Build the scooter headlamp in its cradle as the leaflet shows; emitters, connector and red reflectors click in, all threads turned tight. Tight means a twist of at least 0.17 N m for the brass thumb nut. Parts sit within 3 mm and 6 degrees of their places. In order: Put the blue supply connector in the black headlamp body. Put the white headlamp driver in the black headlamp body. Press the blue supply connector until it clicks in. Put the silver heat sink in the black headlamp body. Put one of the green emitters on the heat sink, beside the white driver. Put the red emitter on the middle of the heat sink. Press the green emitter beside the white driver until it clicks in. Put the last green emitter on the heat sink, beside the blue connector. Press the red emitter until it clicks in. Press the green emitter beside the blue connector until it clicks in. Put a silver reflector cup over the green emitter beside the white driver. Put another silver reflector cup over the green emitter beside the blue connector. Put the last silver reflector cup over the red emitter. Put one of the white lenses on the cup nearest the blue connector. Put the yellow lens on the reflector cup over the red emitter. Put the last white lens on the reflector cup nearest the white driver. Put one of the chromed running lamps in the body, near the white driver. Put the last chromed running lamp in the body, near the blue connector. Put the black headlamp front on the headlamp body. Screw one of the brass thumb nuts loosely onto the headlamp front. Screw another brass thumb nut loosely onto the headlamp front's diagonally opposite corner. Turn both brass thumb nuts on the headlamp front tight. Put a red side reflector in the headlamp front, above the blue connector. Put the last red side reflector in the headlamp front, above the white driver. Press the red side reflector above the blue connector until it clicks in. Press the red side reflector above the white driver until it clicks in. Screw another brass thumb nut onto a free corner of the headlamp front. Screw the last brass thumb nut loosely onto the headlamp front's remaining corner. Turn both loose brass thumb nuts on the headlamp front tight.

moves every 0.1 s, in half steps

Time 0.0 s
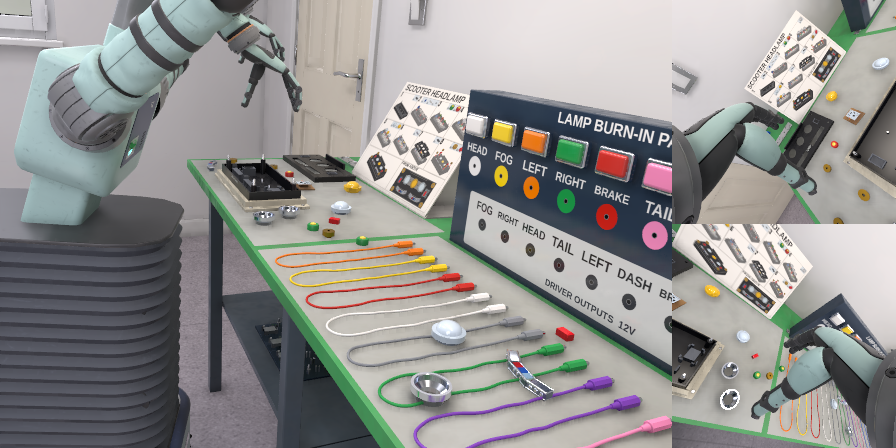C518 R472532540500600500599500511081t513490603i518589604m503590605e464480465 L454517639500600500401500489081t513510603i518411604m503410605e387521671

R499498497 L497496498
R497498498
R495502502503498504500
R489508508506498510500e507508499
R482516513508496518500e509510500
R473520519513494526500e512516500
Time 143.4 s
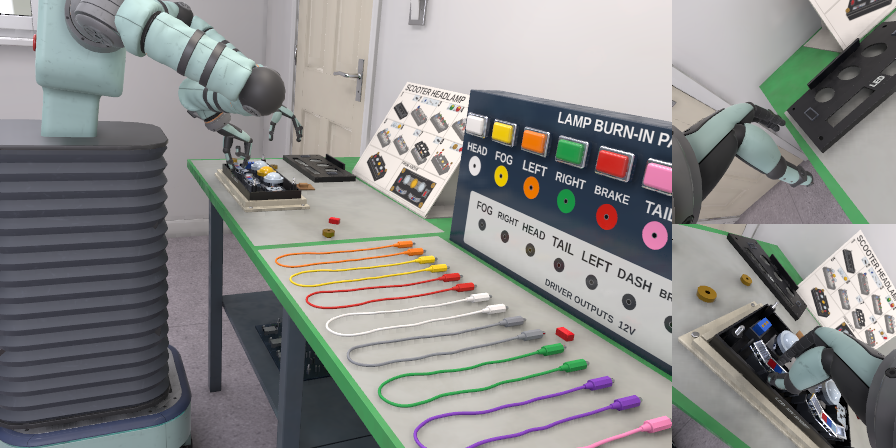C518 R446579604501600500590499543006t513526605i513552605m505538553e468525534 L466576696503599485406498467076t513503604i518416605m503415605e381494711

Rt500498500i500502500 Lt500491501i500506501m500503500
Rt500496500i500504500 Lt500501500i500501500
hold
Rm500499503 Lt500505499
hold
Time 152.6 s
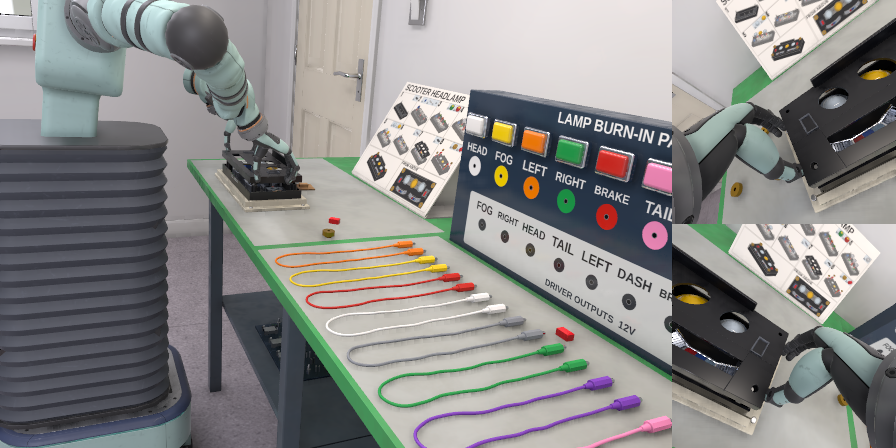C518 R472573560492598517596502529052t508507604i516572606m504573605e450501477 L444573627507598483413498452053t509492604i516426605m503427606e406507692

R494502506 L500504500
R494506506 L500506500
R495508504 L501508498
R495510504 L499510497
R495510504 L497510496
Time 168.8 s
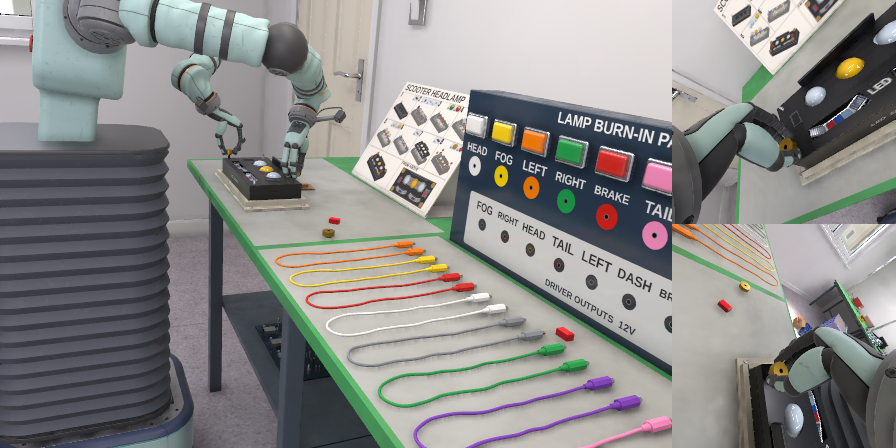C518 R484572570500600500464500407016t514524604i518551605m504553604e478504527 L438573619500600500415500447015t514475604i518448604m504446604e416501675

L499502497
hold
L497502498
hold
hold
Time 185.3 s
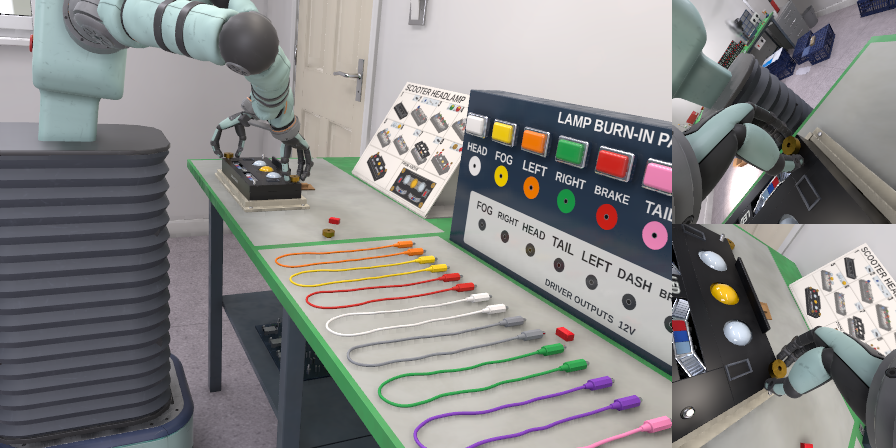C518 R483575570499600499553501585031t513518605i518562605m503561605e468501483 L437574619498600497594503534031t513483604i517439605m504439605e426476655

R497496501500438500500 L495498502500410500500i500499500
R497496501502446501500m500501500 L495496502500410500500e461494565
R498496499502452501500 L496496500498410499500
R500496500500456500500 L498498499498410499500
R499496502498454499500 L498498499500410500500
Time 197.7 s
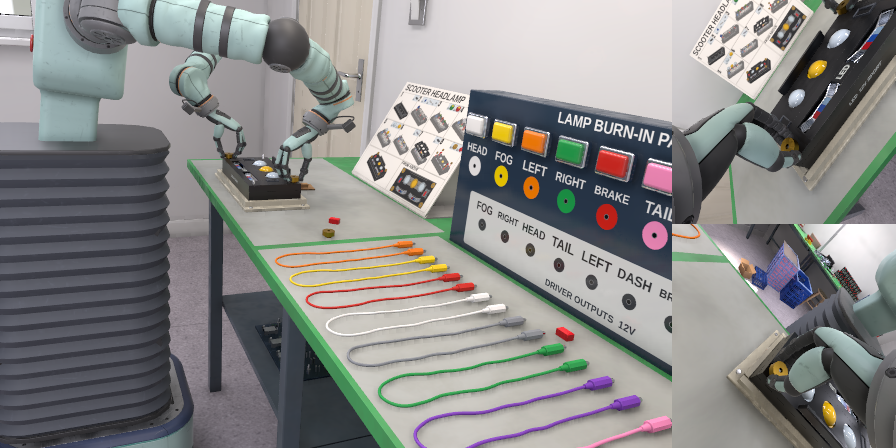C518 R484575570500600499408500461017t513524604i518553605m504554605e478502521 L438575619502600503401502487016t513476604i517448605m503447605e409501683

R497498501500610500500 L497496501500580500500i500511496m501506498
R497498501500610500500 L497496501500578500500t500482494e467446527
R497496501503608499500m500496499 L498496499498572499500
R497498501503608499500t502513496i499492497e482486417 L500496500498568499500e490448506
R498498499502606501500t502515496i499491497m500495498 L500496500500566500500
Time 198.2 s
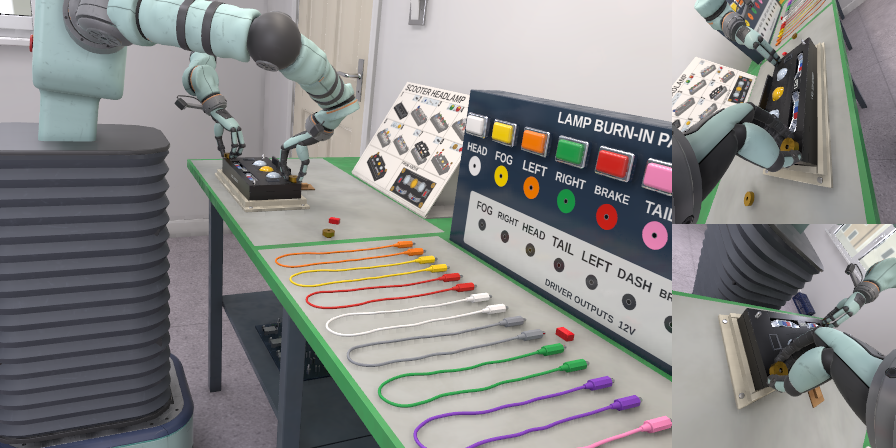C518 R483575570500600499420501560017t513524604i518553605m504554605e475500499 L437575619504600500416503554016t513476604i518448605m504447605e402488689

R500496500502598501500t502516495i499490497 L500496500500562500500
R500498500501586498500i500490497 L500496500500560500500
R500498500501572498500m500494498e493462480 L500496500499562502500
R502498501500560500500 L500496500499562502500
R502498501500552500500 L500496500500564500500
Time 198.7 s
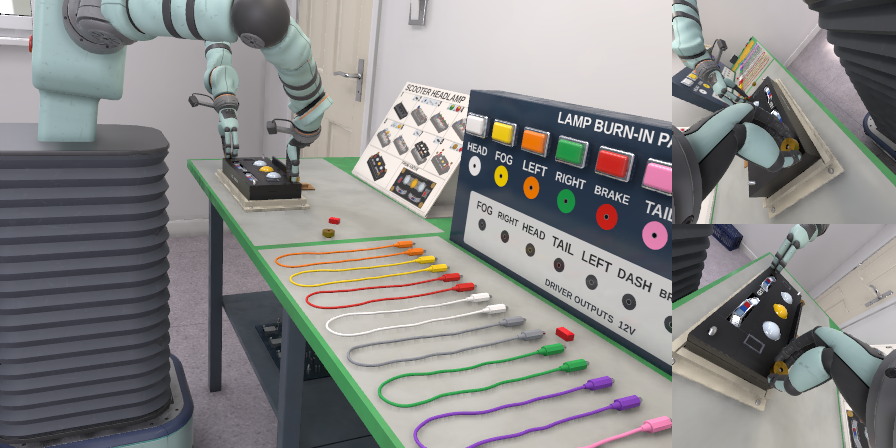C518 R483575570500600499480501598016t513525604i518553605m503554605e472491489 L437575619503600498455503589016t513476604i518448605m504447605e407476683

R500498500501542498500 L500496500500568500500
R500498500501536498500e504470518 L500496500500574500500
R497498501500532500500 L501496498502582501500e544494446
R498498499500532500500t500514495 L501498498502588501500
R500498500498534499500t500512496i499492497m501495498 L501498498502590501500
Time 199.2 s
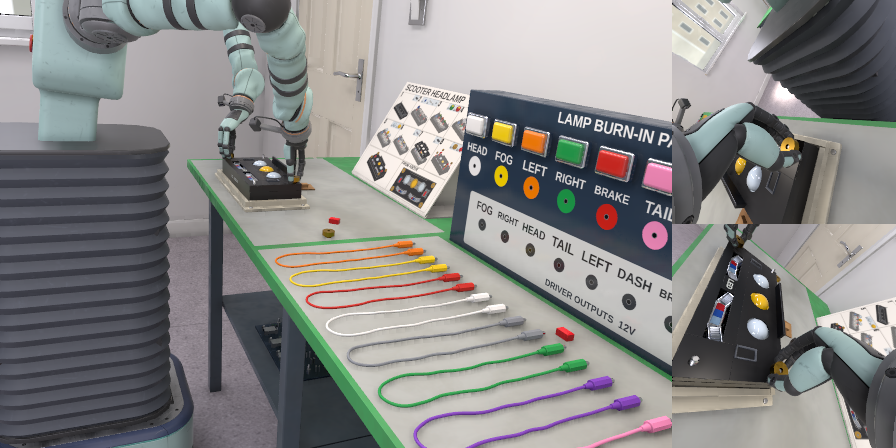C518 R483575570499600500520500598016t513525604i518553605m503554605e472487489 L437575619501600496531503595016t514476604i518448605m504447605e417472670

R500498500498536499500t500510497i499493497m501496498 L501496498500592500500
R501498498500542500500t500512497i499492497m501495498 L501496498500594500500e537520445
R501498498501548498500t500511497i499493498m500496498 L501498498501594498500t498482494
R501496498501556498500t501513497i499492498 L501498498501592498500
R501496498500564500500t501514496i499491497m500495498 L500496496502592501500
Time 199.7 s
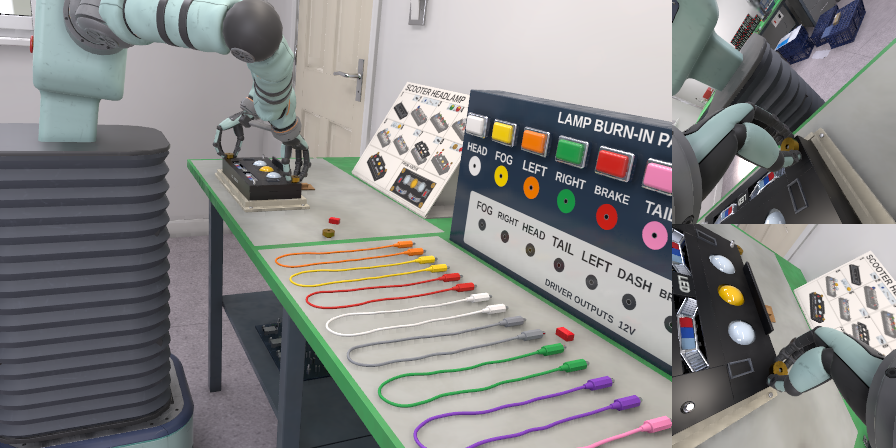C518 R483575570499600500554501584017t513524604i518553605m504554604e470498484 L437575620499600496589503545016t513476604i518448605m504447605e426474655

R501498498500574500500t501515495i499490496m500494498 L500496496502592501500
R501498498501580498500i499489496e513536539 L500498496500590500500
R501496498499570497500t500515495 L500498496501574498500
R499496497498554499500 L497496496503554499500
R499498497500530500500 L497496496502530501500
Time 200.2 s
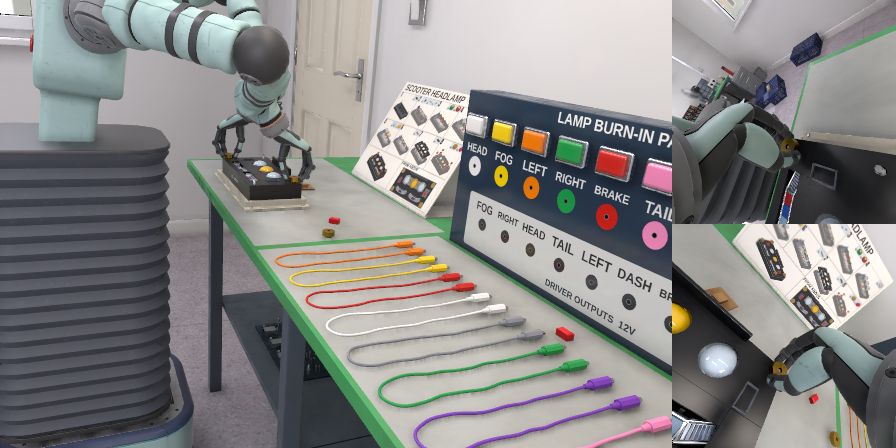C518 R483575571500600501595500530016t514524604i518553605m503553604e472507493 L438575620496600499594503467016t513476604i518448605m504447605e430473638

R499496497500510500500 L497498496500510500500
hold
hold
R498496499500500500500
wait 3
Rt499513496i499492497m501496498 Lt500485496i499509497m500505498
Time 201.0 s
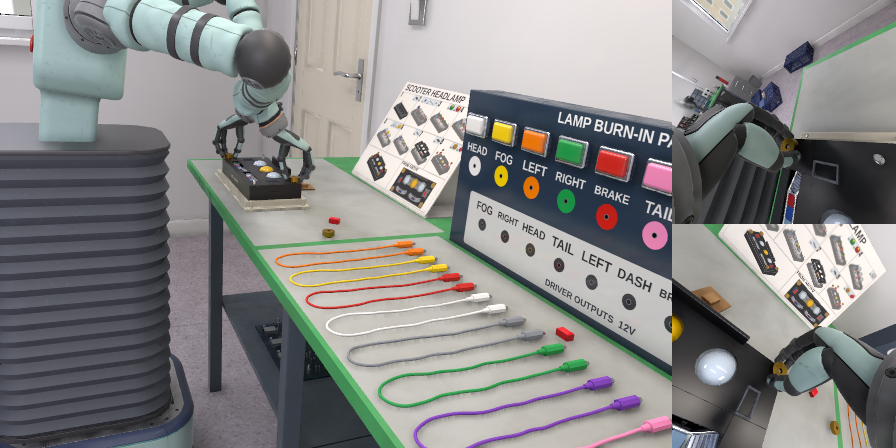C518 R484575571500600501597500525016t514524604i518552605m503553604e473508494 L438575620496600499593503462016t513476604i518448605m504447605e430473637

R497498496497496501500t499506498i500497499m500498499 L497496496500496500500t500494498i499504499m500502499e499508513
R497498496497488501500t500499500i500501500m500501500 L497496496500490500500t500501500i500499500m500499500e500514521
R499496497500478500500t500499500i500501500 L496498495500482500500t500501500i500499500m500499500e498512524
R497496496500458500500t500498500i500502500m500502500 L497498496500468500500t500501500i500498500m500498500
R497498498499438502500i500502500m500503500 L497498498500450500500t500502500i500498500m500498500
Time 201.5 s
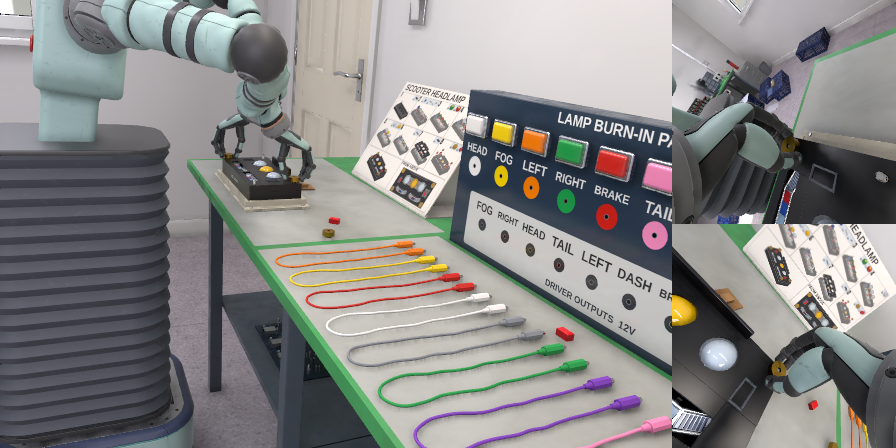C518 R484575570500600500588500548021t514521604i518555605m503555604e471506490 L438575619496600499598504481021t513478604i518445606m504444605e430475642

R497498498499420502500t499496500i500504500m500505500 L498496499501432498500t500504500i500496500m500495500
R496498500499412502500t499495500i500506500m500506500 L497498501500418500500t500507500i500493499m500494500
R495498502502418501500t499496500i500507500m500505501e499450493 L496498503498412499500t500504500
R495496502502428501500 L495498502498410499500i499496500
R496496503502440501500i500503500 L495496502498410499500
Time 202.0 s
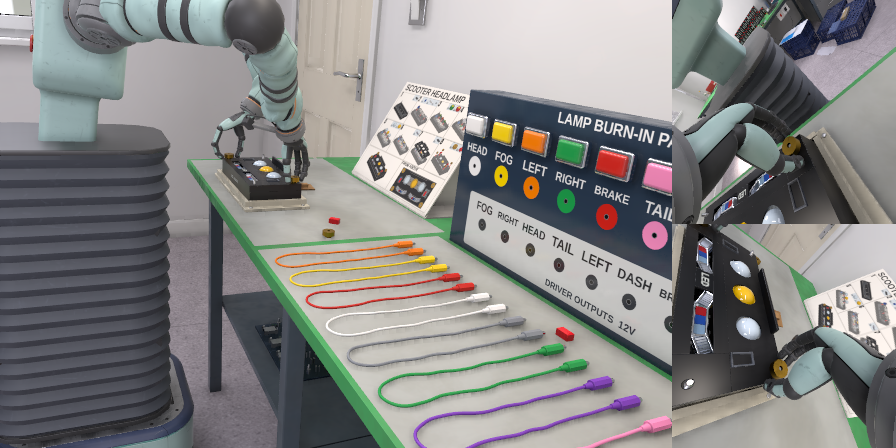C518 R483575570500600499535501594033t513517604i518563605m503561605e470494485 L437575619499600497582503557033t513483604i518438605m504438605e424477661

R496496503502452501500i500500501 L497496501500412500500
R497496501500460500500i500499500 L496498500500412500500
R498496499500464500500e513464539 L496498500498410499500
R500496500498462499500i500499500 L498496499498410499500
R497496501498456499500 L498496499500412500500
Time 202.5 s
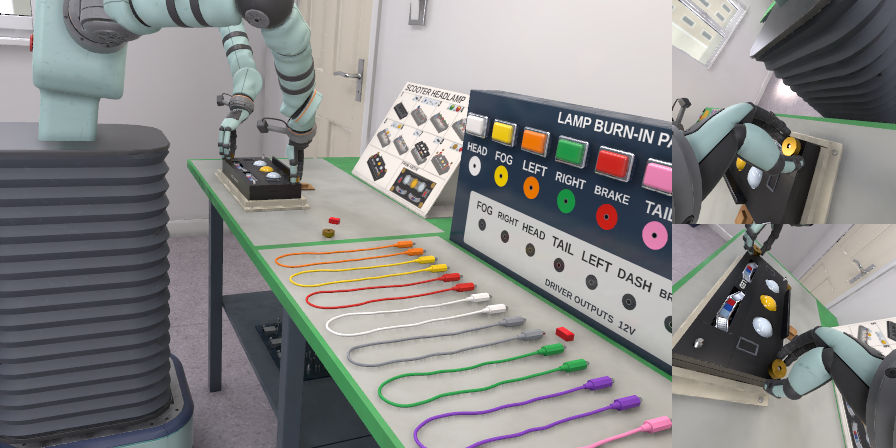C518 R484575570500600499497501600033t513516604i518562605m503562605e473484492 L438575619502600497511503599033t513483604i517438605m504438605e413475677

R496496500500442500500 L497498498500414500500
R497496498502424501500 L499498497498416499500
R497498498501406503500 L498498499499422497500
R496498500501394503500e520542559 L499498502501424498500e484516521
R496496503500388500500 L499498502500424500500
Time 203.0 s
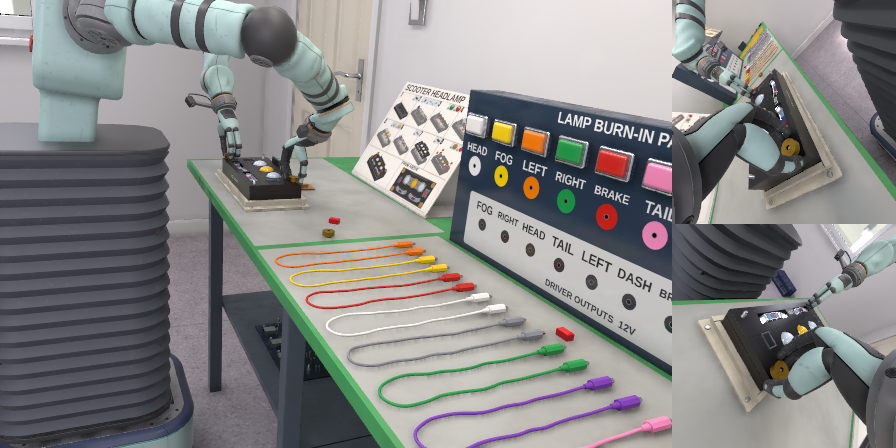C518 R483575570499600500424500565033t513516604i518562605m503562605e474499496 L438575619503600499438503579033t513483604i517438605m504438605e407476683

R499496502501386498500 L499498502500424500500
R498496499498386499500e516510594 L500496500501420498500e502544505
R498496499498386499500 L500496500502416497500
R498496499499386497500 L499496497501414498500e526558482
R498498499497386496500 L499498497501412498500e539556467
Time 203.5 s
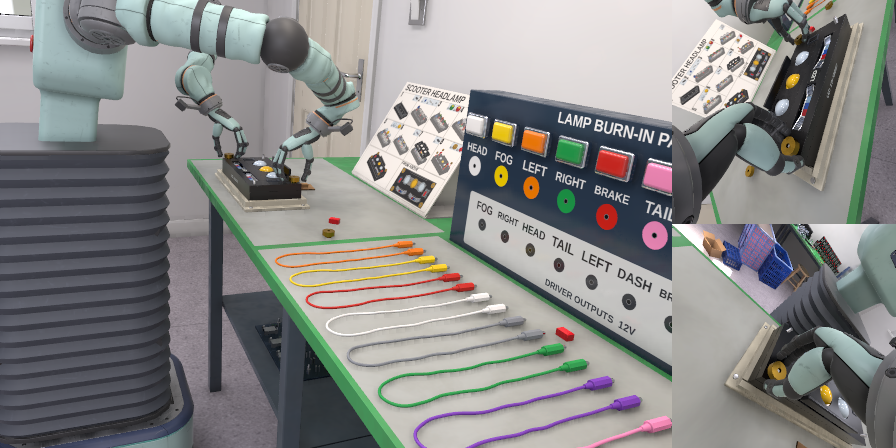C518 R483575570500600501407500464033t513516604i518562605m503562605e478502518 L437575619502600501401502512033t513483604i517438605m504438605e408488684

R501498498497386496500 L501498498501410498500
R501496498497390496500 L501498498503414499500e546546450
R501496498497408496500 L501498498503430499500
R501496498499434497500e500490521 L502496497504450497500e526524466
R498496499499466497500 L500496496501474498500
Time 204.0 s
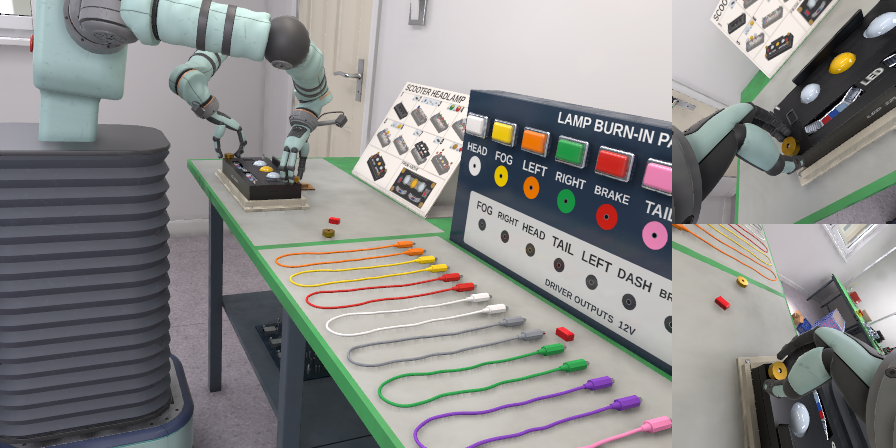C518 R484575570500600501462501407033t513516604i518562605m503562605e478501528 L438575619501600503413503450033t513483604i517438605m504438605e418499673

R497498501498490499500 L499498497500492500500
hold
hold
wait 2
Rt499505500i500494500m500495500 Lt500495500i500506500m500505500
Rt499511500i500489500 Li500511500
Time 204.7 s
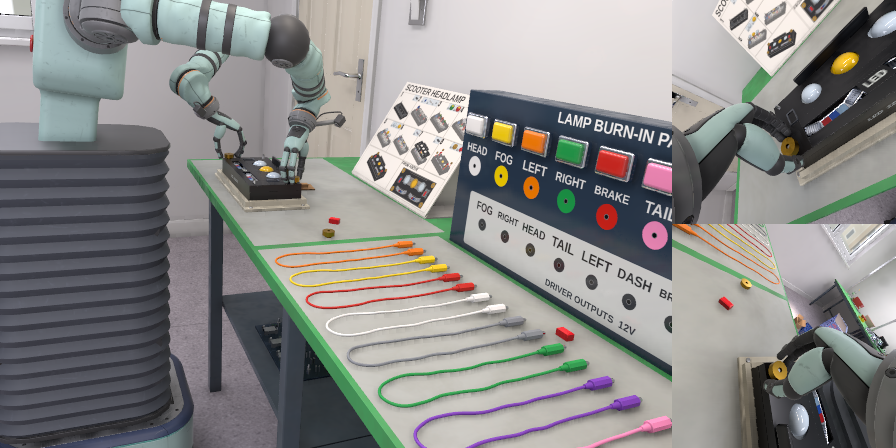C518 R484575570500600500464500407031t513517604i518561606m503561605e478501529 L438575619501600503414502449031t513483604i517439605m504439605e418500672

Ri500494500m500495500 Lt500495500i500506500m500505500
Rt500504500i500494500m500495500 Lt500496500i500506500m500506500
Rt500498500i500498500m500495500 Lt500496500i500501500m500505500
Rt501506498i500494498m500498499 Lt499500500i500502500m500501500
Rt501514496i499490496m500498498 Lt500495499i500505499m500501499
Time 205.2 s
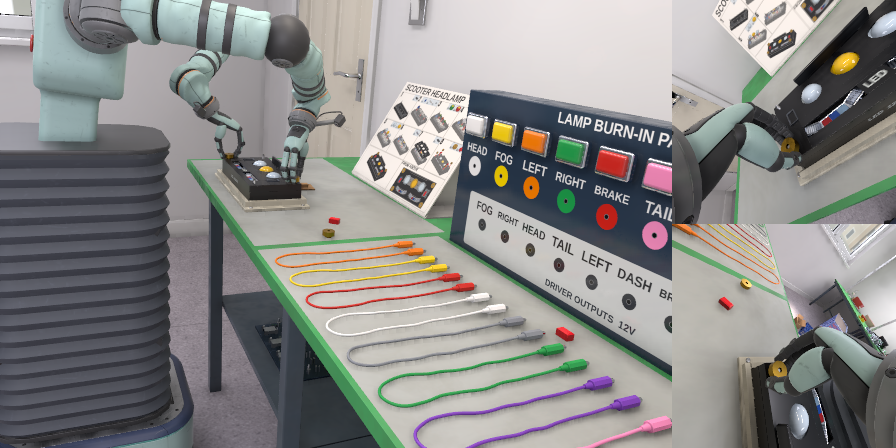C518 R484575570500600500464500407019t512522605i518553606m503554605e478501529 L438575619501600503414503449020t513478605i518445606m504445606e418500672

Rt502520494i499488496m500497498 Lt501490497i500508497m500503498
R498496499500514500500 L497496501501504498500t501488497i500509497
R497496498501540498500i499488496 L497496501501510498500t501487496i499510497m500505498
R497496496501570498500t502517495m500496499 L496496500500522500500
R497496498500592500500t502514496i499489497 L497496498500538500500t501487496
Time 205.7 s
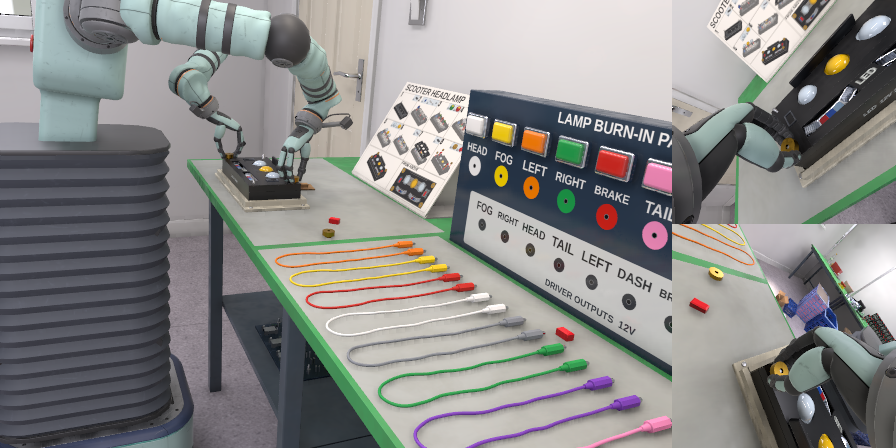C518 R484575570501600500431501427016t512525604i517552605m503554605e478500527 L438575619502600503408503461017t514476604i517448605m503446605e417500674

R496496500500604500500t501511497i500492498m500497499 L497496501500550500500t501486496i500510497
R496496500500608500500 L497496501500558500500t500485496m500505499
R496496500502610501500e501500436 L497496501500562500500t500483495i500511496m500505498e466466536
R496496500502608501500 L497496501498560499500
R497496501500608500500 L497496501498558499500e472458526
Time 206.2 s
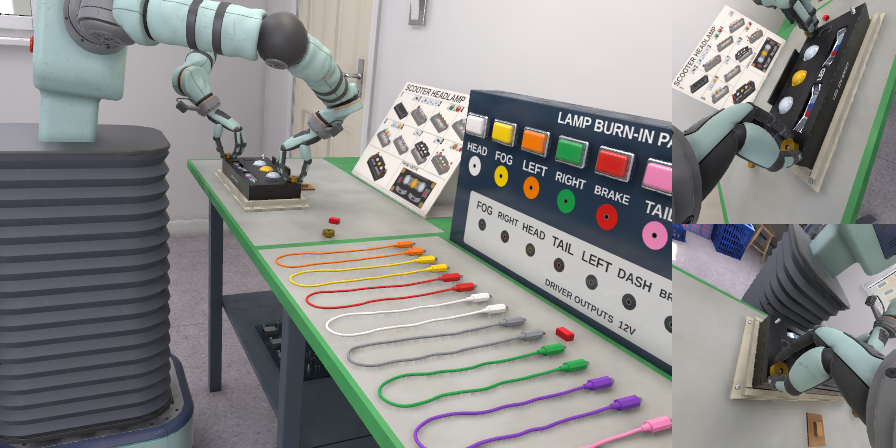C518 R483575570500600499402501522016t512524604i518552606m503555605e478500511 L438575619503600502401503514016t514476604i518449605m503447605e408494684

R497496501500608500500t502513497i499491497 L497496501500558500500
R497496501503606499500t502514495i499490496m501495498e482482421 L499496502500554500500
R500498500501604498500t503516495i499489496 L499496502500550500500
R500498500501594498500 L499496502500548500500
R500496500503580499500m500494498e490466469 L500498500500546500500
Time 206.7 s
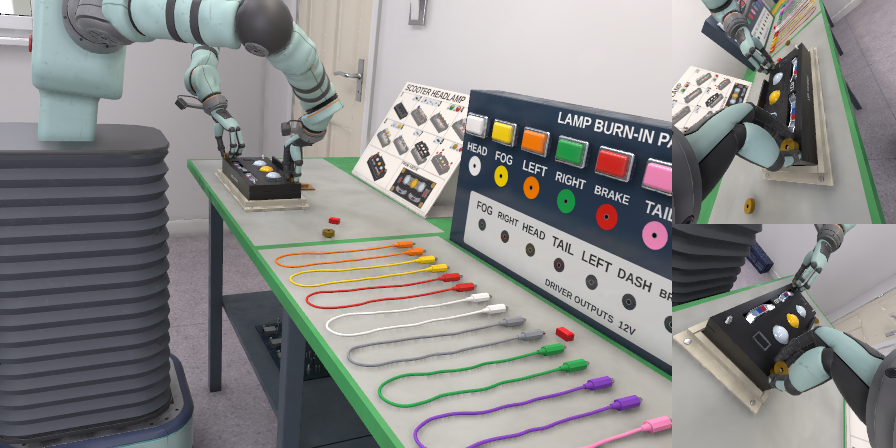C518 R483575570500600499462501592016t512526604i519553605m504556605e473495492 L437575619504600500419503559015t514476604i518449605m503447605e404484687

R502498501501568498500 L502496501499544502500
R502498501501556498500 L501496503499544502500
R500496500500542500500 L502496501500544500500
R500496500500526500500 L502498501500544500500
R501498498499516497500 L502496501500544500500t498484494
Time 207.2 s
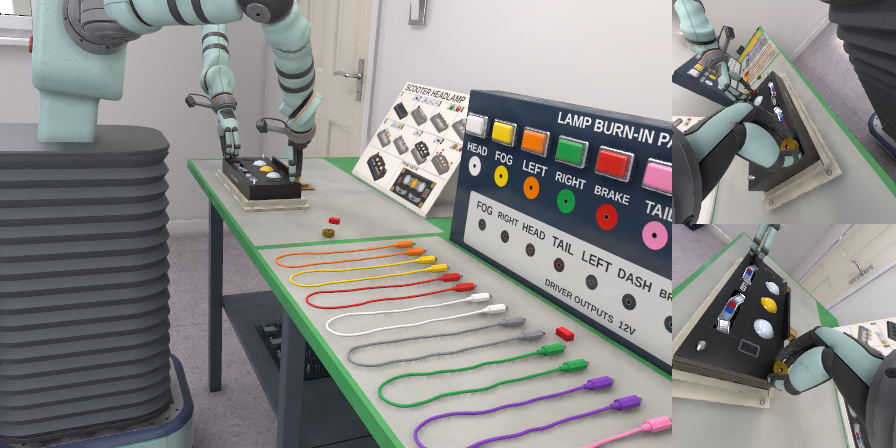C518 R483575570499600500503500600016t514525604i519553605m503555605e473483494 L437575619504600498451503587015t514476604i518449605m503447605e405477685

R500496500499512497500 L502496501500544500500
R498496499498510499500e501482519 L502498501500546500500
R498498499498510499500 L500498500500550500500
R497498501498512499500t500515495i498488496 L502496501500556500500
R498498499498520499500t500512496i499490496m500496498 L503496499502562501500e528498470
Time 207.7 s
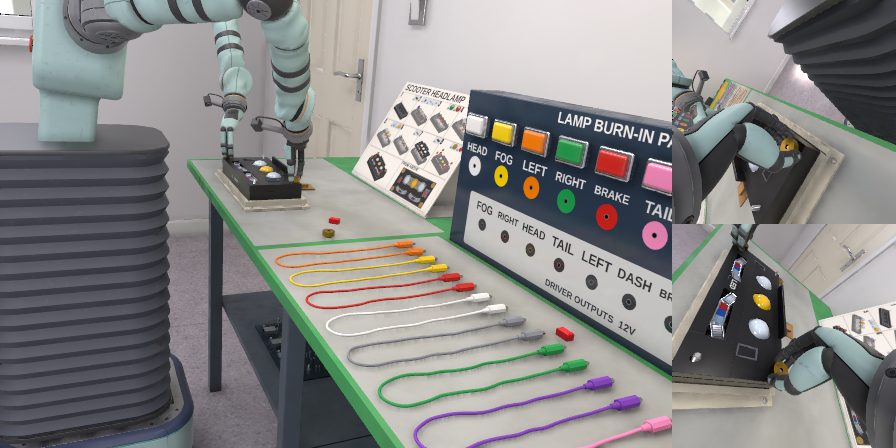C518 R483575570498600500515501599016t513525604i518552605m503555605e473482494 L437575619503600496498504600016t514476604i518449605m503447605e410473679

R500498500499528497500t500510497i499491497 L503496499502566501500
R501496498501532498500i499492497 L503496499500570500500
R501496498501534498500m500497499 L503496499500572500500
R501498498500538500500t501512497i499491497m500496499 L501496498502574501500
R501496498500546500500t501514496i499490497 L502496497503574499500
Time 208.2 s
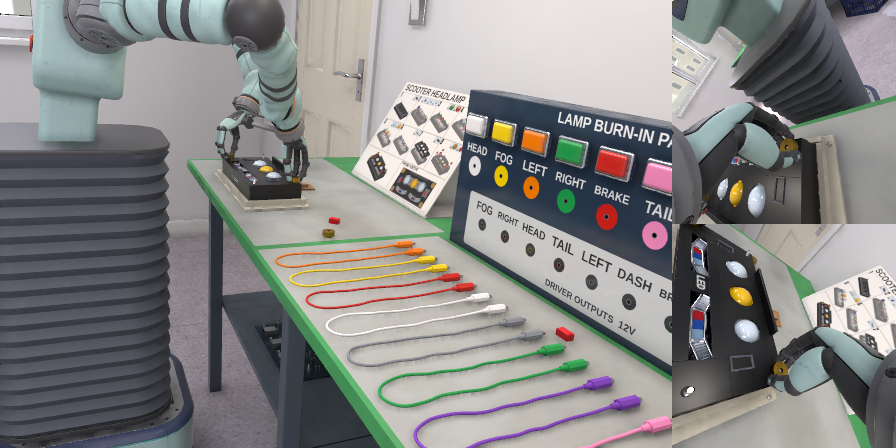C518 R483575570498600500547501588016t512525604i518553605m503555605e470493486 L437575620500600496561504579015t513476604i518449605m503446605e419475669

R501496498499556497500t501516495i499488496m501495498 L502496497501572498500
R501498498499562497500 L502496497500572500500
R501498498500564500500t501515495e509528521 L502496497502574501500
R502496497500562500500 L500496496502574501500e529498432
R502496497498554499500 L500496496500574500500
